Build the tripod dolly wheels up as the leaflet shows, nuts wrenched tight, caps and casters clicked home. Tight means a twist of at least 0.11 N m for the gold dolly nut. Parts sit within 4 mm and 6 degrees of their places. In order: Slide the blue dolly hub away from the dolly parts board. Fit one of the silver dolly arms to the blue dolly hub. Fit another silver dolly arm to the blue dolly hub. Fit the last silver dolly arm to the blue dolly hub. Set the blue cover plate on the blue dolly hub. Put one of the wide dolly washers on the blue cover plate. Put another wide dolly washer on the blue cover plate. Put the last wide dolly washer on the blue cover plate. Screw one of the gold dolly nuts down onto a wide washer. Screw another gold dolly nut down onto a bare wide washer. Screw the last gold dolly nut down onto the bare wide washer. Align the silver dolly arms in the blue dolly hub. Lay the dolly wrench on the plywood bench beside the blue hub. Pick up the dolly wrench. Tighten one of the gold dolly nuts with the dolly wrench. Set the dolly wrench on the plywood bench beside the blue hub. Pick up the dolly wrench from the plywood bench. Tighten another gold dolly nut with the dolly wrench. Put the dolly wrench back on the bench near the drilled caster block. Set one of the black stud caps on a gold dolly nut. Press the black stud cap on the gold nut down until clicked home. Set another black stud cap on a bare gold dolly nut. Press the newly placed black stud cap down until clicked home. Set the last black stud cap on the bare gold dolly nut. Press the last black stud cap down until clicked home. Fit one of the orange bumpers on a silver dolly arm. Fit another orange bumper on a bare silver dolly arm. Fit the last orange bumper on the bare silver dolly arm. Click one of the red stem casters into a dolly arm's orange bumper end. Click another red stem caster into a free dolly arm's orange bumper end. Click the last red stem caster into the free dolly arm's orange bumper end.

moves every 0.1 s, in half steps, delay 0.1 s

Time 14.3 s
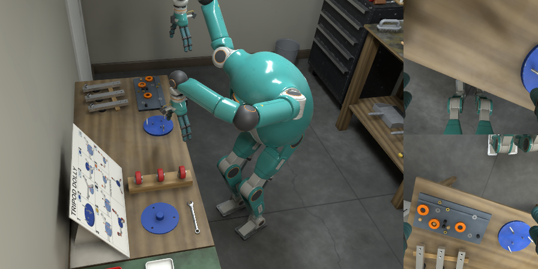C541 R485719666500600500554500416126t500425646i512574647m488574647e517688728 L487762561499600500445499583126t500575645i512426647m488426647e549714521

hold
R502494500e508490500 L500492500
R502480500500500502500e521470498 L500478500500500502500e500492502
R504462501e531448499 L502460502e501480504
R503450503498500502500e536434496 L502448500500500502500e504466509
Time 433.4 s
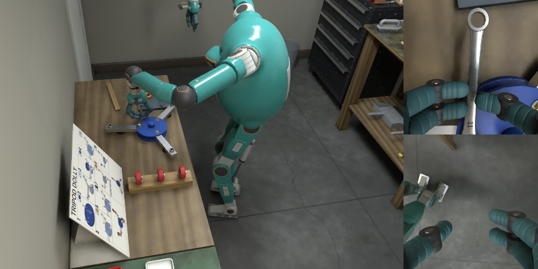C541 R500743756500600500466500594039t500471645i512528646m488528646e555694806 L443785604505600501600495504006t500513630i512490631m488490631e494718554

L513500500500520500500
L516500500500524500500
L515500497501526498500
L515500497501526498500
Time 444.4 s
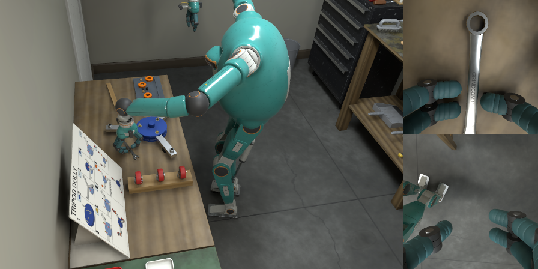C541 R501743756500600500466500594039t500471645i512528646m488528646e555694806 L436794559500600500583500555018t500518629i512483630m488483630e506717544

L500500500
Lm500500501
hold
hold
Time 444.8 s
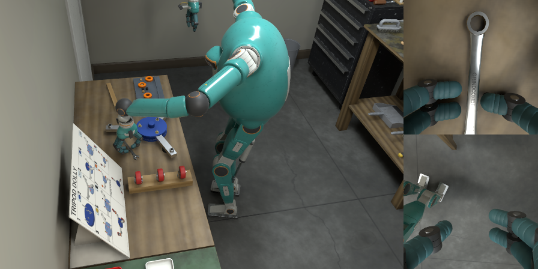C541 R501743756500600500466500594039t500471645i512528646m488528646e555694806 L436794559500600500583500555018t500518629i512483630m488484630e506717544

Lm500499501
hold
Lt500496500i500503500m500503500
Lt500495500i500505500m500505500
Lt500495500
Lt500496500i500505500m500505500
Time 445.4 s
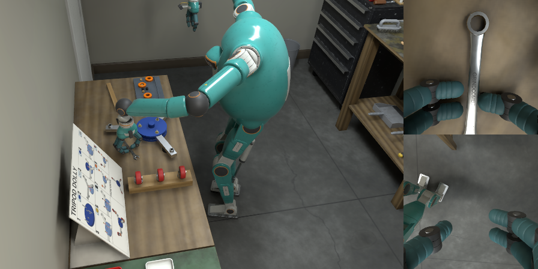C541 R501743756500600500466500594039t500471645i512528646m488528646e555694806 L436794559500600500583500555012t500515629i512486630m488486630e506717544

Lt500497500i500505500m500505500
Lt500501500i500501500m500500501
Lt500500499i500501499m500501499
Lt500498497i500502498m500502498
L500504500t500497498
Lt500497499
hold
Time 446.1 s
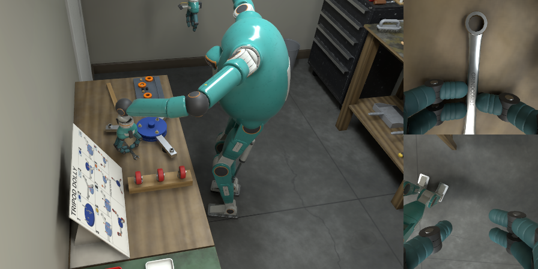C541 R501743756500600500466500594039t500471645i512528646m488528646e555694806 L435794559500600500583500555007t500513628i512489630m488489630e506717544

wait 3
L500494500
L500488500
L500478500m500502499
L500472500i500502499
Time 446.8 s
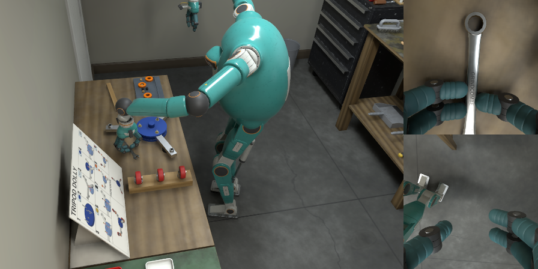C541 R500743756500600500466500594039t500471645i512528646m488528646e555694806 L436793559500600500583500555007t500513629i512489630m488489630e506717543

L500482500
L500494500m500503499
Lt500497498i500503499
Lt500496498
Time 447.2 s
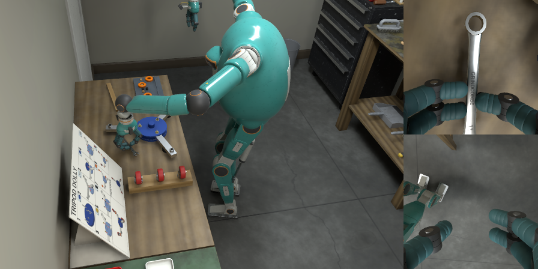C541 R501743756500600500466500594039t500471645i512528646m488528646e555694806 L436790559500600500583500555007t500513629i512489630m488489630e506715543

L500498500i500504499m500504499
L500486500t500495497m500504498
L500474500t500494497i500505498m500505498
L500464500t500493496
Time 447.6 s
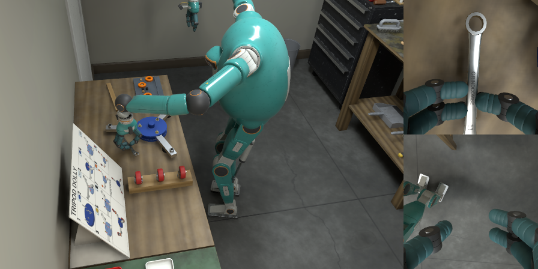C541 R501743756500600500466500594039t500471645i512528646m488528646e555694806 L436788559500600500583500555006t500513630i512489630m488490630e506715543

L499458502
L496450515500498500500
L491448534501494498500
L486464563500488497500
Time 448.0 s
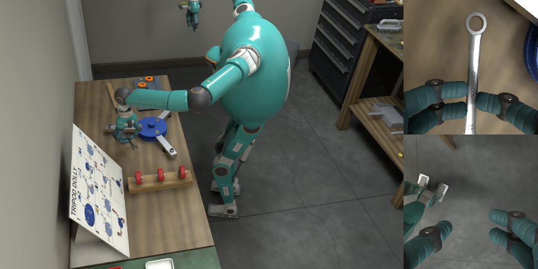C541 R501743756500600500466500594039t500471645i512528646m488528646e555694806 L435780560500600500583500556006t500513630i512489631m488490631e507711543

L482484588500484497500
L479496598501482498500
L478498597501482498500
L478502600501482498500
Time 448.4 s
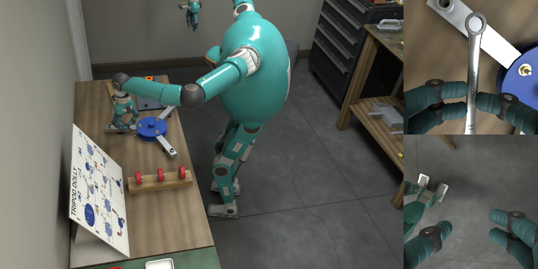C541 R500743756500600500466500594039t500471645i512528646m488528646e555694806 L432775576501600501576499564006t500513630i512489631m488490631e500712548

L481506596500484500500
L483524583500486500500
L486542563501488498500
L490546535
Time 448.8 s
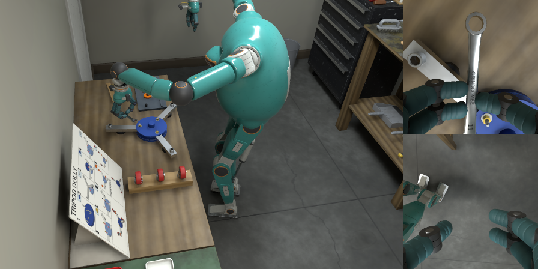C541 R501743756500600500466500594039t500471645i512528646m488528646e555694806 L427777597501600502568498573006t500513630i512489631m488490631e490716558

L497536513
L502520501
L501506498
hold
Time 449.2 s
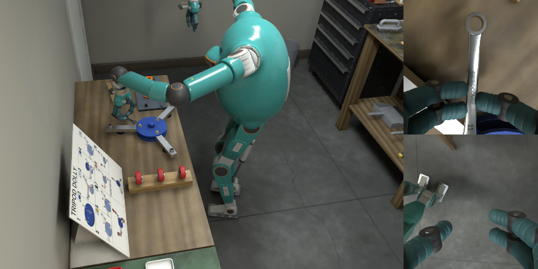C541 R501743756500600500466500594039t500471645i512528646m488528646e555694806 L426785601502600502566497575006t500513630i512489631m488490631e488721561

hold
hold
L502500497504496498500
L505500494509494495500
L509502492509494495500
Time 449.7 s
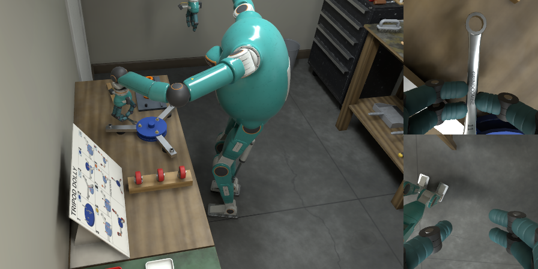C541 R501743756500600500466500594039t500471645i512528646m488528646e555694806 L426785601502600503565496576006t500513630i512489631m488490631e488721561

L509502495
L511502496
L511500496
L511500496
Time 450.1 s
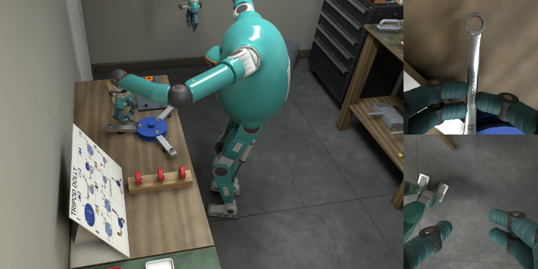C541 R501743756500600500466500594039t500471645i512528646m488528646e555694806 L428785600504600507563491577006t500513630i512489631m488490631e490721559

L509500495
L509500495
L510500497
hold
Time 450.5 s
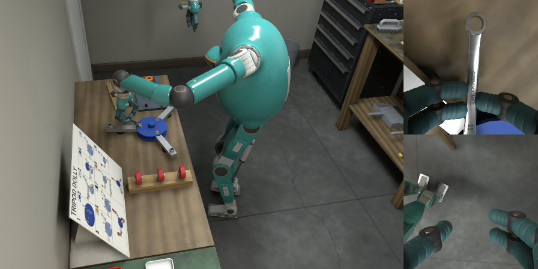C541 R501743756500600500466500594039t500471645i512528646m488528646e555694806 L430785599504600507563491577006t500513630i512489631m488490631e491720557

L501500498
hold
hold
L505500506500514500500
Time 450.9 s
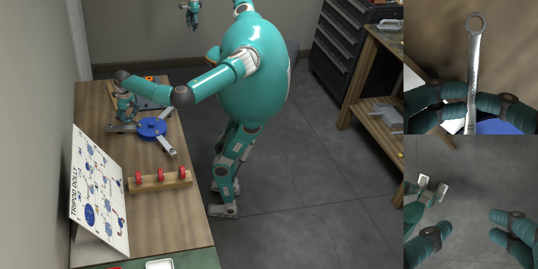C541 R501743756500600500466500594039t500471645i512528646m488528646e555694806 L431785599505600507563491577006t500513630i512489631m488490631e492720556

L510500510500526500500
L508500509500518500500
hold
L502500501500502500500
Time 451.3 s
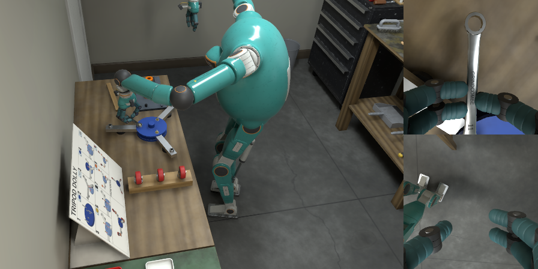C541 R500743756500600500466500594039t500471645i512528646m488528646e555694806 L432785600505600507572492569006t500512630i512489631m488490631e491720557

hold
hold
L505500504500508500500
L508500506500514500500
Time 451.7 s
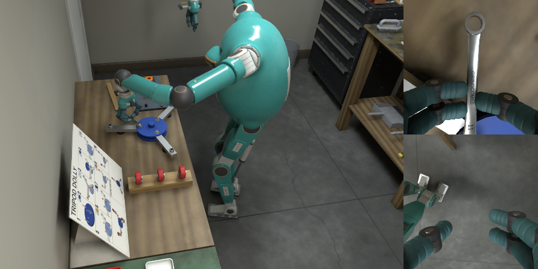C541 R500743756500600500466500594039t500471645i512528646m488528646e555694806 L432785600505600507572492569006t500512630i512489631m488490631e491720557

L509498507500518500500
L509498507500518500500
hold
hold
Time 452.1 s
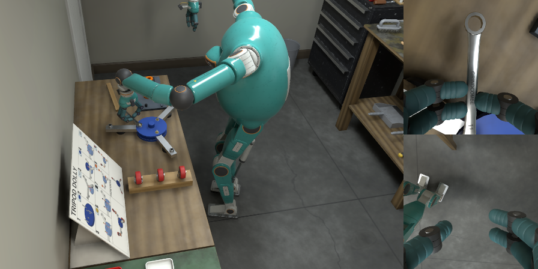C541 R500743756500600500466500594039t500471645i512528646m488528646e555694806 L434785601506600506580492560006t500512630i512489631m488490631e491720557

hold
L498500499501494498500
L495500496500488500500
L493500499500488500500
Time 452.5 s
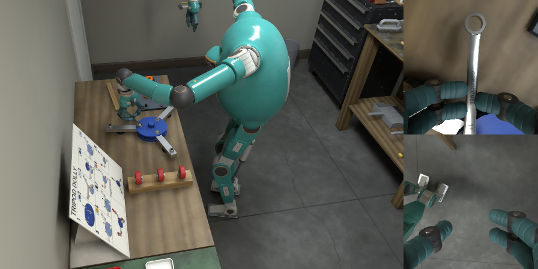C541 R500743756500600500466500594039t500471645i512528646m488528646e555694806 L434785601506600506579491560006t500512630i512489631m488490631e491720557

L489500504
L486500512
L486500512m500506497
L491498508
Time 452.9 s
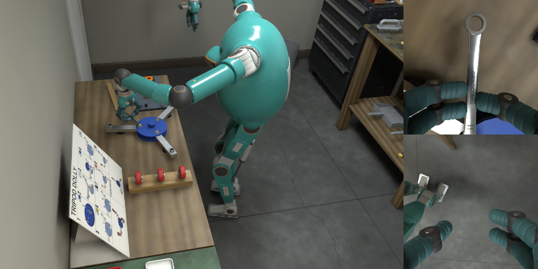C541 R501743756500600500466500594039t500471645i512528646m488528646e555694806 L432785602506600507576491564006t500512630i512489631m488489631e490721558

hold
hold
hold
L500484500
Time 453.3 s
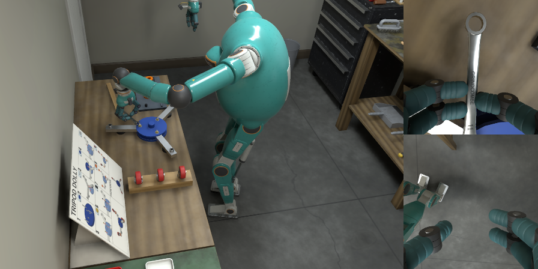C541 R501743756500600500466500594039t500471645i512528646m488528646e555694806 L430785603506600507576491564006t500512630i512489631m488490631e489721560

L501466498500498500500
L509454489497482500500
L520454478496464499500
L530468468496444499500
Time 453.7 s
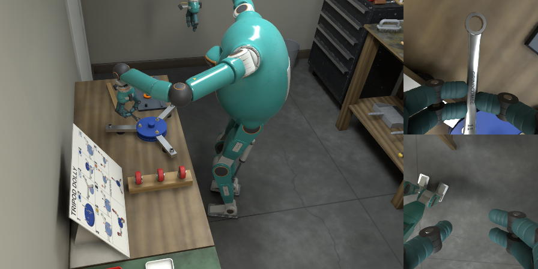C541 R500743756500600500466500594039t500471645i512528646m488528646e555694806 L432778601505600506570492571006t500512630i512489631m488490631e490718558

L539486460494428498500
L542498456493422499500
L540500455494422501500e545474459
L543500455494420501500
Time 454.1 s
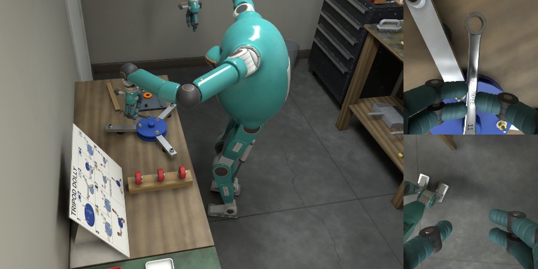C541 R501743756500600500466500594039t500471645i512528646m488528646e555694806 L440775593502600504525496597006t500512630i512489631m488490631e498714550

L542500456496420499500
L542500456497420500500
L543500455499422502500
L543500455498422503500
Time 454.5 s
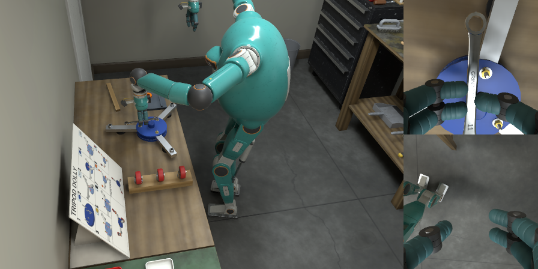C541 R501743756500600500466500594039t500471645i512528646m488528646e555694806 L449775584500600502468498595006t500512630i512489631m488490631e508708542

L543500455498420503500
L542500456499420502500
L540500458499420502500
L542500456500420503500
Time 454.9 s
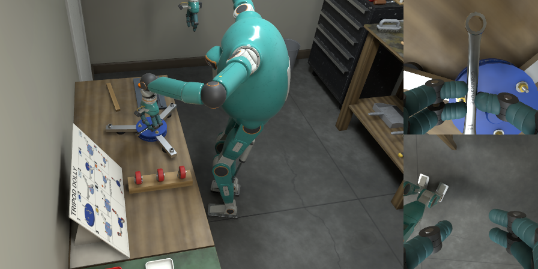C541 R501743756500600500466500594039t500471645i512528646m488528646e555694806 L458775574496600500421497561006t500512630i512489631m488490631e520701536

L543500455501420506500
L543500455501422506500
L542506456502424504500
L537524463502430504500
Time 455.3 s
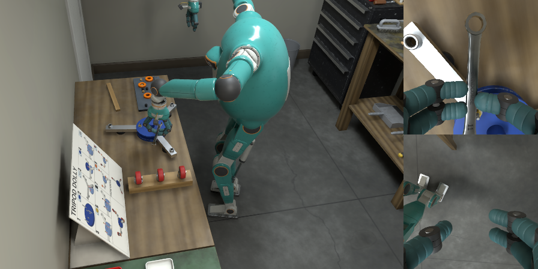C541 R501743756500600500466500594039t500471645i512528646m488528646e555694806 L467775564493600498400493506006t500512630i512489631m488490631e532692534

L529542469502442504500
L518546481502466501500
L506536492502488501500
L501522498
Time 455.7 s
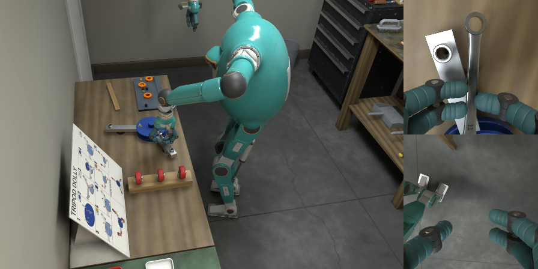C541 R501743756500600500466500594039t500471645i512528646m488528646e555694806 L472783559492600497404491472006t500512630i512489631m488490631e536688534

hold
hold
hold
L499498504499498502500
L498498509499496502500
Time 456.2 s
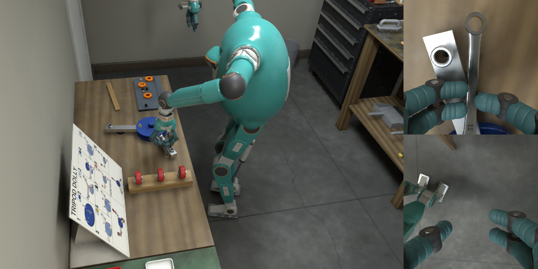C541 R501743756500600500466500594039t500471645i512528646m488528646e555694806 L473785559491600497404491472006t500512630i512489631m488490631e536689534

L497500510497496500500
L497500510
L496500512499498502500
L496500512
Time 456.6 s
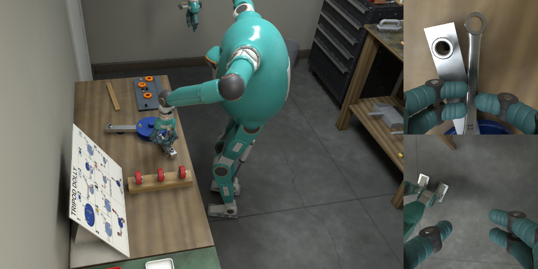C541 R501743756500600500466500594039t500471645i512528646m488528646e555694806 L472785561491599495405490470006t500512630i512489631m488490631e535691534

L495500509
L495500509
L494500511
L494500511
